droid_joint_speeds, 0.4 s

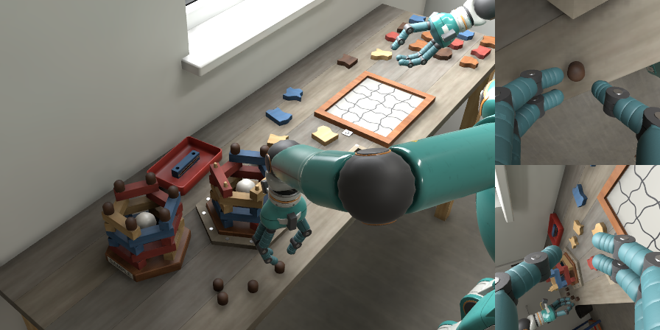R joints 95 88 -103 125 34 -5 -123, 489 -165 197, 56 66 -51, -33 -39 -86, 28, tips 0 -23 146, 12 22 147, -12 22 147. L joints 73 101 -90 116 -90 58 -82, 338 444 56, 0 1 -100, -40 -92 -1, 26, tips 0 22 145, 12 -21 147, -12 -21 147. Torso joints 476. Base. Camera -150 1027 924, 54 -54 -65, -71 -70 0

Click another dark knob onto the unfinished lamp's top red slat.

[0.00, -0.01, 0.00, 0.00, 0.00, 0.00, 0.00, 0.78, 0.000, 0.000, 0.000, 0.000, 0.000, 0.000, 0.000, 0.000, 0.000, -0.10, -0.10, -0.04, -0.06, -0.10, -0.12, 0.03, 0.81, 0.000, -0.004, 0.000, 0.000, 0.002, 0.000, 0.000, 0.004, 0.000, 0.000, 0.000, 0.000, 0.000]
